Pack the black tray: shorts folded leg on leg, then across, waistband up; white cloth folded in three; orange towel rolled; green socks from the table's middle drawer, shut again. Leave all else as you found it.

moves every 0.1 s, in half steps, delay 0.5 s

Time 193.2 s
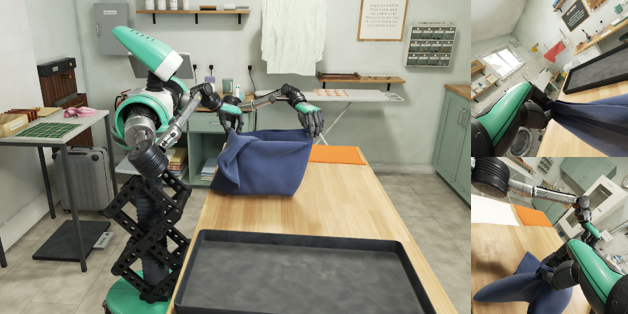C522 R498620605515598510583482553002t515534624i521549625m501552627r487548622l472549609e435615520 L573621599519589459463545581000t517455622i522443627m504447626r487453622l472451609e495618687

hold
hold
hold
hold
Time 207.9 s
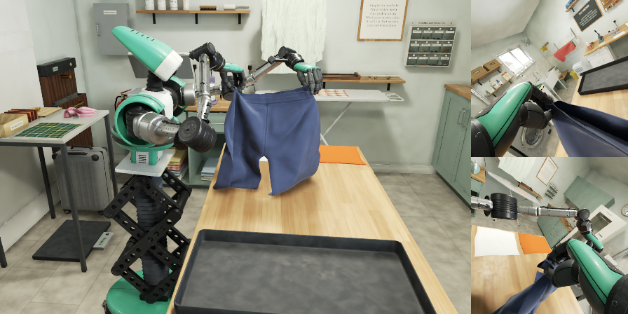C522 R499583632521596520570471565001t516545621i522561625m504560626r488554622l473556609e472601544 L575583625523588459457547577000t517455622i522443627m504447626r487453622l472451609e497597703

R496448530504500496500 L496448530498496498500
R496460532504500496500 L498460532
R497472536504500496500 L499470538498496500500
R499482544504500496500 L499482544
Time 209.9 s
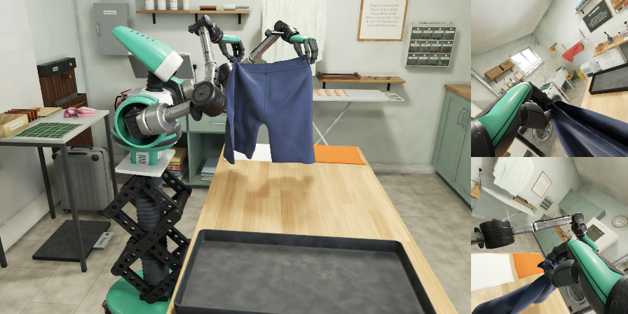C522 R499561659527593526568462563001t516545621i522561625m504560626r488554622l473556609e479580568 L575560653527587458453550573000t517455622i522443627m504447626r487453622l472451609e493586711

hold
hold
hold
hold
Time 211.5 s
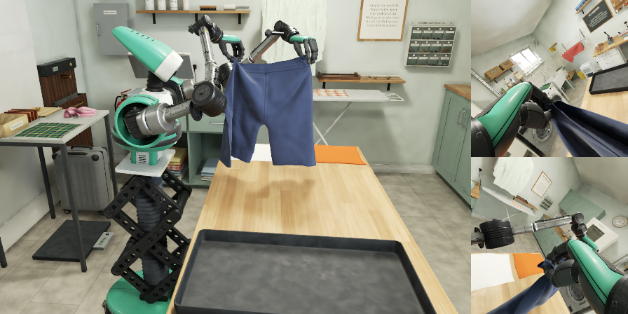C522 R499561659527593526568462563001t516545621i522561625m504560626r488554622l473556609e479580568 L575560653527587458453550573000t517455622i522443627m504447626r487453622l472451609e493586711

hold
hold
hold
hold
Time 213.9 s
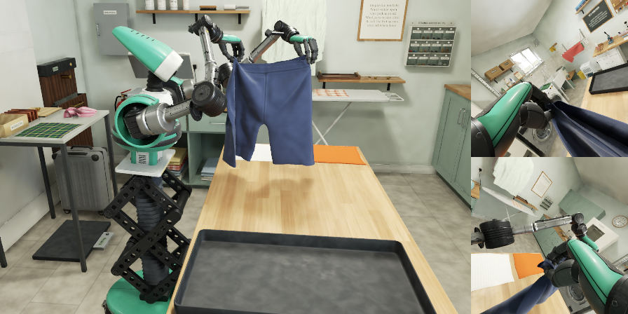C522 R499561659527593526568462563001t516545621i522561625m504560626r488554622l473556609e479580568 L575560653527587458453550573000t517455622i522443627m504447626r487453622l472451609e493586711

hold
R500512498498500500500 L500512498
R500526496 L500526496502502500500e504516512
R500542492498500502500 L502542492504504502500e502524514
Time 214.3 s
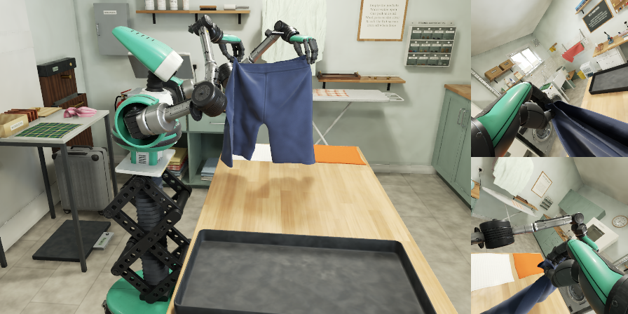C522 R499561659527593526568462563001t516545621i522561625m504560626r488554622l473556609e479580568 L575560653527587458453550573000t517455622i522443627m504447626r487453622l472451609e493586711

R500550488498500504500 L502550486504506502500
R502554482 L502556482502506502500
R502548478496500504500 L502550478502506502500
R500544474 L500544474502506502500
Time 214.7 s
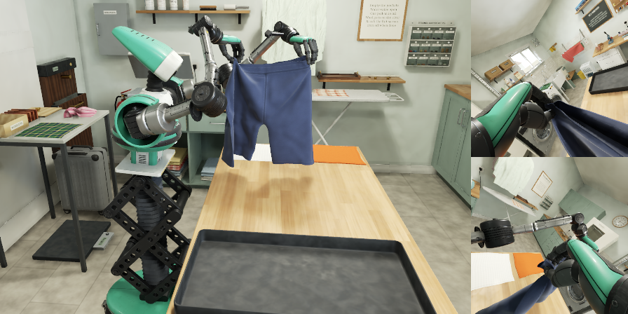C522 R499563659527593525568463563001t516545621i522561625m504560626r488554622l473556609e479582567 L575563652526587458453549573000t517455622i522443627m504447626r487453622l472451609e494588712

R500542470496500504500 L500540470
R501538464 L501538464500502500500
R501536460496500504500 L501538460500502500500
R503534454496500504500 L501536454502504500500
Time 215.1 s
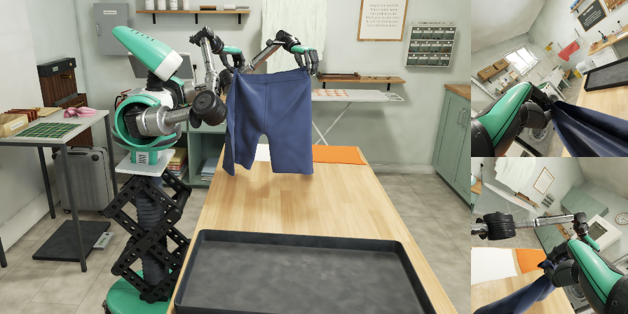C522 R499572656526594524569465563001t516545621i522561625m504560626r488554622l473556609e480587563 L575572650524588459456548576000t517455622i522443627m504447626r487453622l472451609e495592713

R503534450496500504500 L501534450
R501534448496500504500 L501534448500502500500
R501532448496500504500 L501532448500502500500
R501532450496500504500 L501532450500504500500
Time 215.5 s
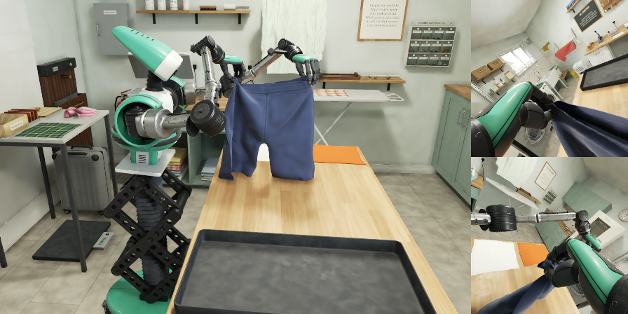C522 R500582649524595521570468564001t516545621i522561625m504560626r488554622l473556609e478595555 L576582642522589459457546578000t517455622i522443627m504447626r487453622l472451609e496599712

R501532452496500504500 L501532450
R501534454496500504500 L499536454500502500500
R501536454496500504500 L499536456
R501536456496500504500 L499536456500502498500
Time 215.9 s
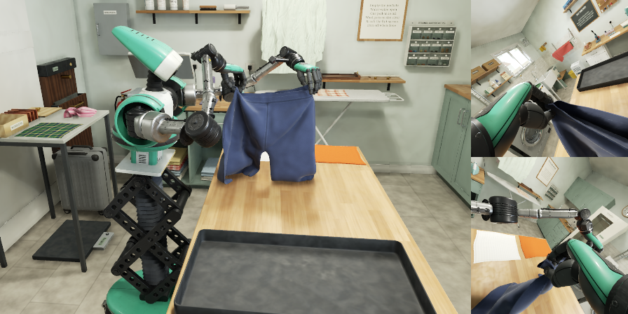C522 R500589638521596519571472565001t516545621i522561625m504560626r488554622l473556609e473602546 L576589632521589460459546579000t517455622i522443627m504447626r487453622l472451609e497602707

R501534456496500504500 L499536456e502510482
R499534456496500506500t503523488 L499536456
R499534456e454516465 L497534456498502500500
R499534456496500504500e450512465 L497534456
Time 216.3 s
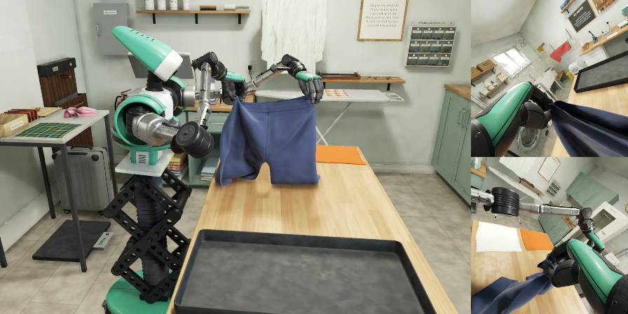C522 R500597629519597517571475565001t516545621i522561625m504560626r488554622l473556609e467608538 L576597622520589459460545580000t517455622i522443627m504447626r487453622l472451609e497605701

R499536454496500504500 L497536456
R499534456496500504500 L499534456
R499536456496500504500 L497536456500502500500
R499536456496500504500 L497534456498502498500
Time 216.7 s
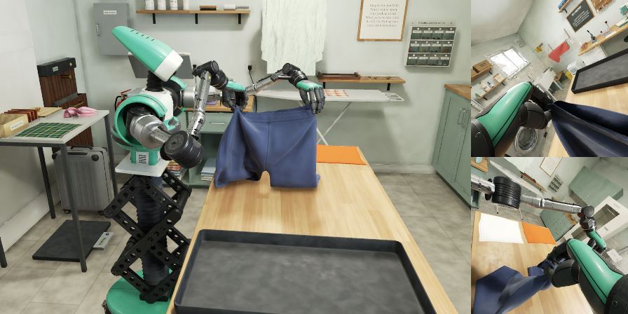C522 R500604620516598514572479566001t516545621i522561625m504560626r488554622l473556609e458613531 L576604613520589459461546580000t517455622i522443627m504447626r487453622l472451609e497607697

R499534456496500504500 L497534458
R499526464498500504500 L496528466
R498518476498500502500 L498518476
R498510488498500502500 L498510488500502500500
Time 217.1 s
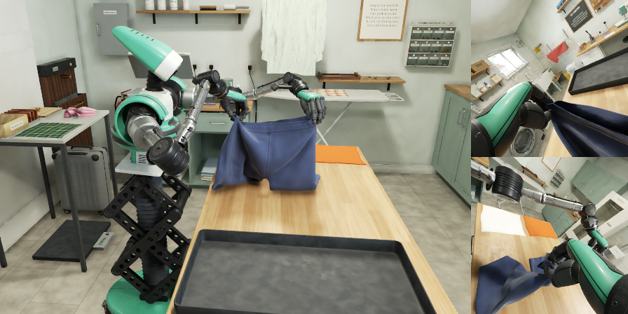C522 R500611611513598512573482567001t516545621i522561625m504560626r488554622l473556609e448615525 L576611604519589458462546580000t517455622i522443627m504447626r487453622l472451609e497609691

hold
hold
hold
R500498500
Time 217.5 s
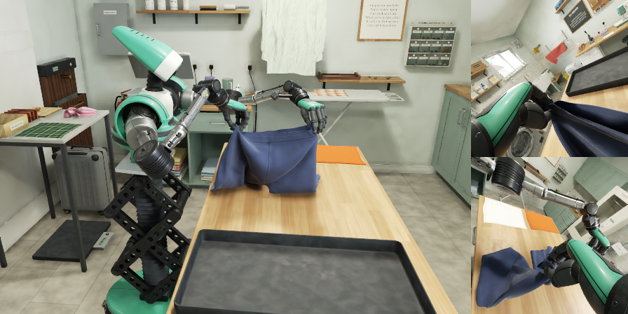C522 R500617603511599510573485567001t516545621i522561625m504560626r488554622l473556609e438615521 L575617597520588458463547580000t517455622i522443627m504447626r487453622l472451609e496611686

hold
hold
hold
hold
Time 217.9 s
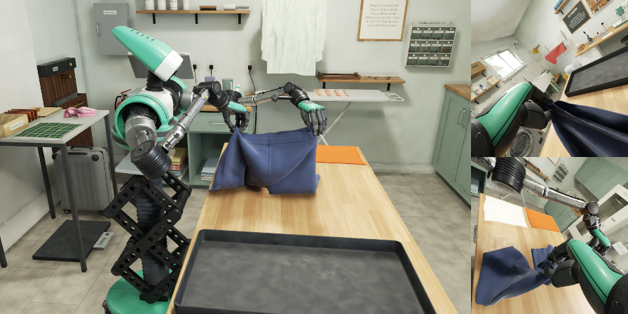C522 R500618603510599509573486567001t516545621i522561625m504560626r488554622l473556609e437615520 L575618596519588457464547580000t517455622i522443627m504447626r487453622l472451609e496611685

hold
hold
hold
hold
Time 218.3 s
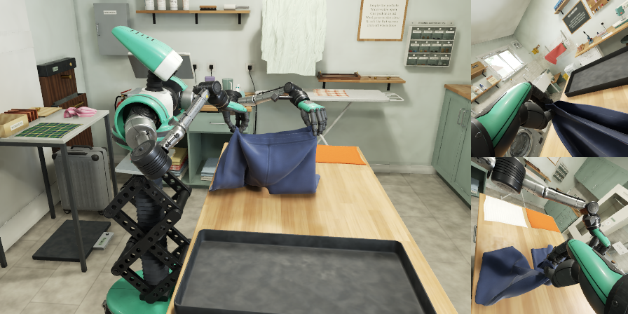C522 R500618603510599509573486567001t516545621i522561625m504560626r488554622l473556609e437615520 L575618596519588457464547580000t517455622i522443627m504447626r487453622l472451609e496611685

hold
hold
hold
hold
